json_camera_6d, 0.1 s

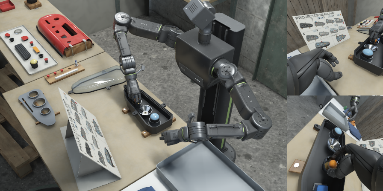R -37 20 1836, 3 73 69, 27 66 -71, 33, tips 13 16 104, 20 62 105, 5 62 105, -9 34 51, -18 34 46. L 116 188 1567, -3 26 96, 99 -9 6, 24, tips 13 -21 105, 20 -58 106, 5 -57 105, -8 -34 55, -18 -32 50. Base. Camera 1311, -3 -74 -67
{"right": {"position": [-0.037, 0.020, 1.836], "rotation": [0.964, -0.204, 0.173, 0.266, 0.656, -0.706], "gripper": 0.033, "thumb": [0.013, 0.016, 0.104], "index": [0.020, 0.062, 0.105], "middle": [0.005, 0.062, 0.105], "ring": [-0.009, 0.034, 0.051], "little": [-0.018, 0.034, 0.046]}, "left": {"position": [0.116, 0.188, 1.567], "rotation": [-0.097, -0.961, 0.258, 0.995, -0.085, 0.056], "gripper": 0.024, "thumb": [0.013, -0.021, 0.105], "index": [0.020, -0.058, 0.106], "middle": [0.005, -0.057, 0.105], "ring": [-0.008, -0.034, 0.055], "little": [-0.018, -0.032, 0.050]}, "base": [0.000, 0.000, 0.000]}

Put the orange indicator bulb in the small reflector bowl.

{"right": {"position": [-0.037, 0.011, 1.828], "rotation": [0.964, -0.204, 0.173, 0.265, 0.656, -0.707], "gripper": 0.027, "thumb": [0.013, 0.022, 0.104], "index": [0.020, 0.060, 0.105], "middle": [0.005, 0.059, 0.105], "ring": [-0.009, 0.034, 0.055], "little": [-0.018, 0.033, 0.050]}, "left": {"position": [0.116, 0.188, 1.567], "rotation": [-0.097, -0.961, 0.258, 0.995, -0.085, 0.055], "gripper": 0.024, "thumb": [0.013, -0.021, 0.105], "index": [0.020, -0.058, 0.106], "middle": [0.005, -0.057, 0.105], "ring": [-0.008, -0.034, 0.055], "little": [-0.017, -0.032, 0.050]}, "base": [0.000, 0.000, 0.000]}
